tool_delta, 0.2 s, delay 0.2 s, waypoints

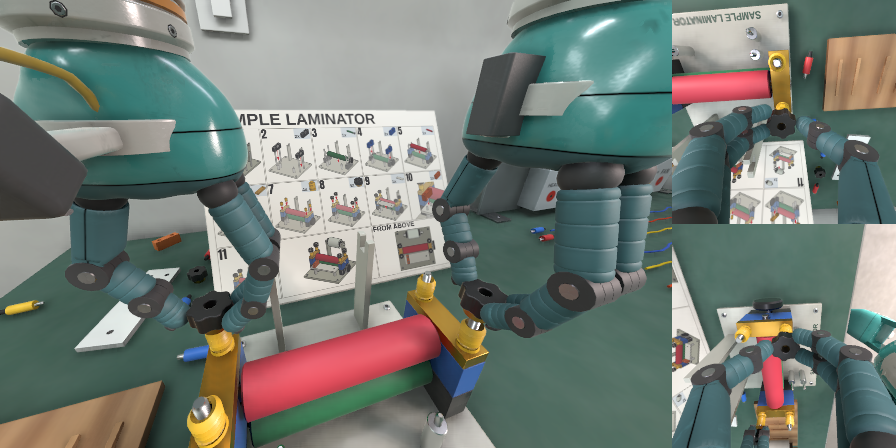R 108 111 128, -1 100 -1, 30 0 -95, 19, tips 0 -19 145, 12 16 146, -12 18 146. L -93 124 122, 0 100 2, -98 0 -18, 24, tips 0 21 145, 12 -20 146, -12 -21 146. Base. Head 0 26. Camera 266, 0 44 90, 100 0 0

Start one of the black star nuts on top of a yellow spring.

R500500500501500501486t500519492i500486495m500483493 L500500501500500500508t500505500i500495500m500495500 B500500500 E500500
